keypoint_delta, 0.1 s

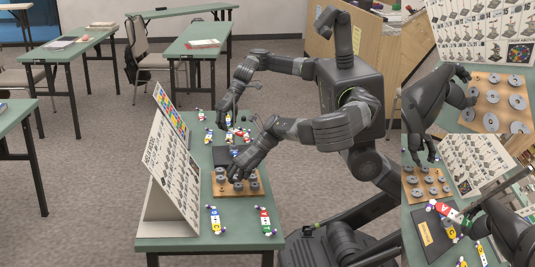R 90 685 1592, 3 100 -1, -79 1 -61, 21, tips 15 28 124, 24 64 125, 6 64 125, -10 42 56, -22 42 51. L 108 751 1303, -18 95 25, 82 0 58, 44, tips 15 -17 124, 24 -76 125, 6 -77 125, -10 -41 66, -22 -40 59. Base. Camera 821, -1 41 91, 100 3 0

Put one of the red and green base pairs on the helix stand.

R500534500488500492511500509t502521493i498490496m500490496r500500500l500500500 L500500500504501503496501497t500500500i500500500m500499500r500500500l500500500 B500500500
